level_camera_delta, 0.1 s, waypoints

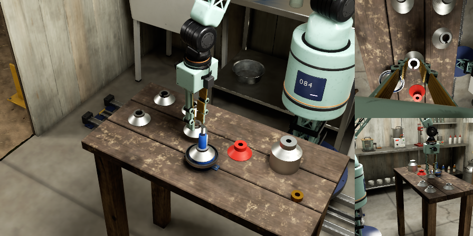R 60 1049 1256, 0 100 -1, 69 1 73, 41. Camera 1124, 0 64 77, 100 0 0

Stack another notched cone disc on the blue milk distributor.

R501416490501461499492
